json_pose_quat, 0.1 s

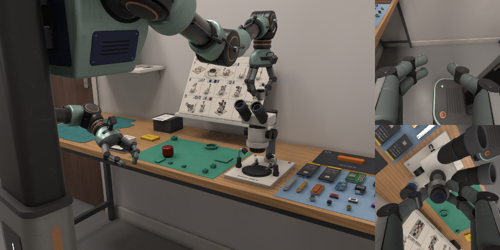R 661 -101 304, -1 0 -100, -92 38 1, 24, tips 0 -21 145, 12 21 146, -12 19 147. L 220 91 137, 0 -88 -47, -100 0 0, 30, tips 0 24 145, 12 -23 146, -12 -23 146. Base. Camera -379 -768 532, 68 68 -27, 70 -72 -3
{"right": {"position": [0.661, -0.101, 0.304], "rotation": [0.005, 0.555, -0.832, -0.004], "gripper": 0.024, "thumb": [0.000, -0.021, 0.145], "index": [0.012, 0.021, 0.146], "middle": [-0.012, 0.019, 0.147]}, "left": {"position": [0.220, 0.091, 0.137], "rotation": [0.365, 0.604, -0.608, 0.365], "gripper": 0.030, "thumb": [0.000, 0.024, 0.145], "index": [0.012, -0.023, 0.146], "middle": [-0.012, -0.023, 0.146]}, "base": [0.000, 0.000, 0.000]}

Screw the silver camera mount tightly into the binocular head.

{"right": {"position": [0.661, -0.101, 0.299], "gripper": 0.010, "thumb": [0.000, -0.008, 0.140], "index": [0.012, 0.011, 0.143], "middle": [-0.012, 0.008, 0.143]}, "left": {"position": [0.219, 0.092, 0.136], "index": [0.012, -0.023, 0.147], "middle": [-0.012, -0.023, 0.147]}}
